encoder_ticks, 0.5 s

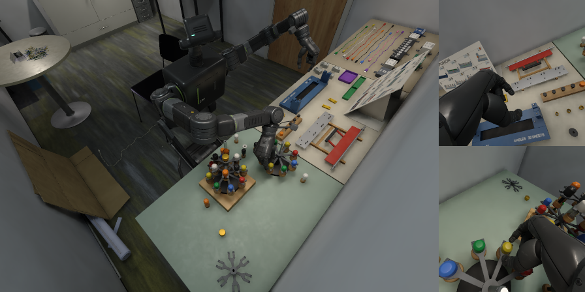R joints 112 9 -108 85 -103 104 -20, 563 -72 102, 30 4 -95, 13 -99 0, 17, tips 15 23 125, 15 68 126, 7 44 67, -10 41 59, -22 40 53. L joints 122 89 -75 115 94 -89 39, 399 403 279, 3 -20 -98, -99 -15 0, 19, tips 15 -23 125, 15 -71 126, 6 -43 74, -10 -41 66, -21 -39 60. Torso joints 202. Base. Camera 788 -553 913, -46 40 -80, 71 70 -6
3325,2148,822,3016,872,3235,1824,17,15,23,125,15,68,126,7,44,67,-10,41,59,-22,40,53,3433,3065,1197,3356,3113,1036,2496,19,15,-23,125,15,-71,126,6,-43,74,-10,-41,66,-21,-39,60,202,0,0,2048

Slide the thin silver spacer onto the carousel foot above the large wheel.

3343,2151,827,3031,889,3250,1835,18,15,24,125,15,69,126,7,44,72,-10,39,64,-22,40,57,3433,3066,1197,3356,3113,1036,2496,20,15,-23,124,15,-71,126,6,-44,74,-10,-41,65,-21,-39,60,202,0,0,2048
